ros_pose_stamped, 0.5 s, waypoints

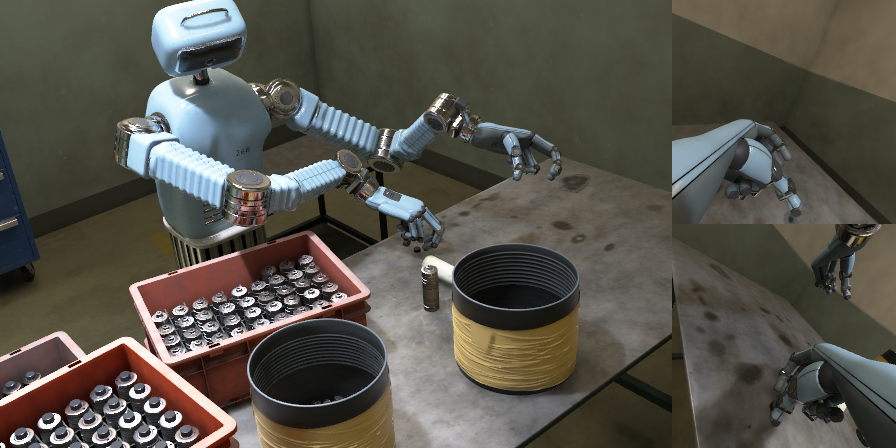R 449 281 825, -2 -1 -100, 81 59 -2, 30, tips 16 66 127, 26 112 128, 6 112 128, -9 63 72, -21 61 63. L 657 441 1006, 71 -46 -53, -50 -86 9, 60, tips 16 -51 128, 26 -127 127, 7 -127 127, -9 -63 72, -21 -60 63. Camera 1718 -819 1793, -72 50 -47, 61 79 -10
right_pose: {position: {x: 0.4488, y: 0.2805, z: 0.8253}, orientation: {x: -0.455, y: -0.891, z: 0.008, w: 0.005}}
right_gripper: {position: 0.0297}
right_thumb: {thumb_x: 0.0164, thumb_y: 0.0659, thumb_z: 0.1265}
right_index: {index_x: 0.0259, index_y: 0.1122, index_z: 0.1276}
right_middle: {middle_x: 0.0064, middle_y: 0.1120, middle_z: 0.1276}
right_ring: {ring_x: -0.0092, ring_y: 0.0630, ring_z: 0.0715}
right_little: {little_x: -0.0209, little_y: 0.0611, little_z: 0.0625}
left_pose: {position: {x: 0.6571, y: 0.4406, z: 1.0064}, orientation: {x: 0.851, y: -0.205, z: 0.456, w: 0.163}}
left_gripper: {position: 0.0601}
left_thumb: {thumb_x: 0.0165, thumb_y: -0.0508, thumb_z: 0.1278}
left_index: {index_x: 0.0257, index_y: -0.1273, index_z: 0.1274}
left_middle: {middle_x: 0.0071, middle_y: -0.1274, middle_z: 0.1272}
left_ring: {ring_x: -0.0093, ring_y: -0.0631, ring_z: 0.0718}
left_little: {little_x: -0.0205, little_y: -0.0604, little_z: 0.0633}

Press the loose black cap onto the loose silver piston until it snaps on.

right_pose: {position: {x: 0.4481, y: 0.2804, z: 0.8150}, orientation: {x: -0.455, y: -0.891, z: 0.007, w: 0.005}}
right_gripper: {position: 0.0280}
right_thumb: {thumb_x: 0.0164, thumb_y: 0.0674, thumb_z: 0.1270}
right_index: {index_x: 0.0259, index_y: 0.1097, index_z: 0.1275}
right_middle: {middle_x: 0.0064, middle_y: 0.1096, middle_z: 0.1276}
right_ring: {ring_x: -0.0097, ring_y: 0.0634, ring_z: 0.0714}
right_little: {little_x: -0.0201, little_y: 0.0610, little_z: 0.0627}
left_pose: {position: {x: 0.6567, y: 0.4403, z: 1.0067}, orientation: {x: 0.851, y: -0.205, z: 0.456, w: 0.163}}
left_thumb: {thumb_x: 0.0163, thumb_y: -0.0507, thumb_z: 0.1278}
left_index: {index_x: 0.0257, index_y: -0.1275, index_z: 0.1274}
left_middle: {middle_x: 0.0074, middle_y: -0.1273, middle_z: 0.1272}
left_ring: {ring_x: -0.0095, ring_y: -0.0633, ring_z: 0.0723}
left_little: {little_x: -0.0196, little_y: -0.0612, little_z: 0.0631}
